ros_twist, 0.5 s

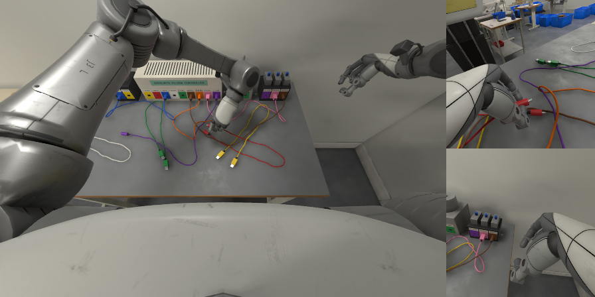R 530 -393 1048, 9 33 -94, 96 -26 0, 13, tips 16 30 122, 18 71 123, 7 47 80, -11 44 71. L 492 45 883, 11 39 -91, 96 -27 0, 2, tips 18 -38 122, 19 -64 123, 7 -49 67, -11 -47 60. Base. Head 0 62. Camera 120 -3 1390, 47 0 -88, 0 -100 0

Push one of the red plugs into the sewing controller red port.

right_twist: {linear: {x: 0.000, y: 0.000, z: 0.000}, angular: {x: 0.00, y: 0.00, z: 0.00}}
right_gripper: {position: 0.013}
right_thumb: {thumb_x: 0.000, thumb_y: 0.000, thumb_z: 0.000}
right_index: {index_x: 0.000, index_y: 0.000, index_z: 0.000}
right_middle: {middle_x: 0.000, middle_y: 0.000, middle_z: 0.000}
right_ring: {ring_x: 0.000, ring_y: 0.000, ring_z: 0.000}
left_twist: {linear: {x: 0.064, y: 0.158, z: 0.055}, angular: {x: -0.07, y: -0.15, z: -0.58}}
left_gripper: {position: 0.000}
left_thumb: {thumb_x: 0.000, thumb_y: -0.006, thumb_z: -0.004}
left_index: {index_x: 0.003, index_y: 0.006, index_z: -0.002}
left_middle: {middle_x: 0.000, middle_y: 0.000, middle_z: 0.000}
left_ring: {ring_x: 0.000, ring_y: 0.000, ring_z: 0.000}
cmd_vel: {linear: {x: 0.000, y: 0.000}, angular: {z: 0.000}}
head: {pan: 0.00, tilt: 0.00}
